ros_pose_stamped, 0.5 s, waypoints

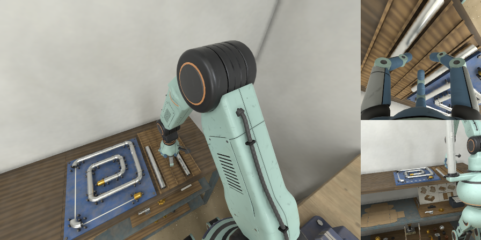R 406 45 864, 1 1 -100, -19 98 0, 43, tips 0 -30 147, 26 15 147, -26 15 147. Base. Camera 45 173 1529, 63 -32 -71, -45 -89 0
pose: {position: {x: 0.4059, y: 0.0448, z: 0.8641}, orientation: {x: -0.098, y: 0.995, z: 0.002, w: 0.003}}
gripper: {position: 0.0433}
thumb: {thumb_x: 0.0000, thumb_y: -0.0295, thumb_z: 0.1468}
index: {index_x: 0.0258, index_y: 0.0149, index_z: 0.1467}
middle: {middle_x: -0.0255, middle_y: 0.0150, middle_z: 0.1466}
base: {forward: 0.0000, left: 0.0000, turn_left: 0.000}

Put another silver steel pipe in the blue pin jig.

pose: {position: {x: 0.3858, y: 0.0011, z: 0.8541}, orientation: {x: -0.006, y: 1.000, z: -0.001, w: 0.001}}
gripper: {position: 0.0434}
thumb: {thumb_x: 0.0000, thumb_y: -0.0301, thumb_z: 0.1468}
index: {index_x: 0.0258, index_y: 0.0150, index_z: 0.1467}
middle: {middle_x: -0.0253, middle_y: 0.0148, middle_z: 0.1464}
base: {forward: 0.0000, left: -0.0004, turn_left: 0.000}
